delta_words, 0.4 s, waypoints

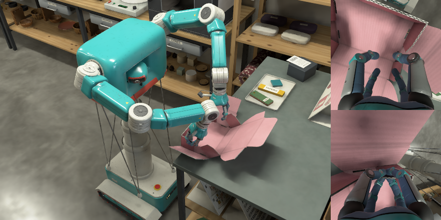R 53 1151 1121, -35 93 7, -18 -14 97, 1, tips 0 -7 122, 7 0 123, 0 8 122, -8 0 123. L 191 1107 1251, 1 99 -12, -50 10 86, 44, tips 0 29 123, 29 0 123, 0 -28 123, -29 0 123. Base. Camera 1206, -4 65 76, 100 6 0

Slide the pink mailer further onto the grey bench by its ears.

R left 1 down 1 tipnear 1 tipleft 1 close 1t500530472i460499455m500462458r540499456 L right 16 up 12 away 9 tipnear 4 ccw 29 tipleft 3 open 1t500501501i500500500m500499500r500500500 B500500500
